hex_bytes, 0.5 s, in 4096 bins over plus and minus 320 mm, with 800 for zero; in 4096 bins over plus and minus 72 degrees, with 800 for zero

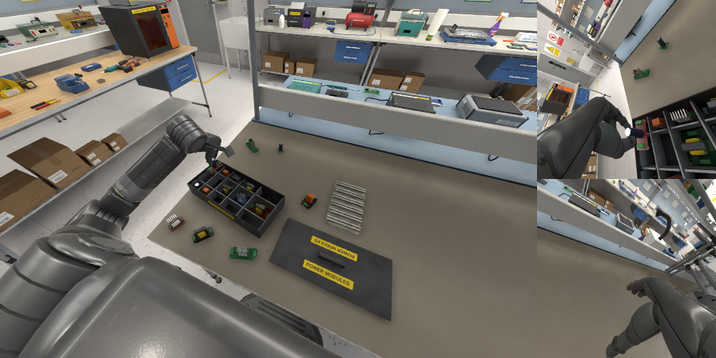R 540 249 105, 0 100 0, 79 0 62, 96, tips 15 -12 123, 21 106 124, 4 106 125, -13 107 122, -28 104 102. L -207 451 475, -25 97 8, -24 2 -97, 4, tips 15 -34 124, 15 -61 125, 7 -45 63, -10 -43 56, -22 -41 51. Base. Head 23 49. Camera 1422, 0 76 65, 100 1 0

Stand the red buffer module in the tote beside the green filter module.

7FF7FF8008008008000008008008008008008008008008008008008008008008007A185B8438038017D8FFF800800800800800800800800800800800800800800800800800800800800
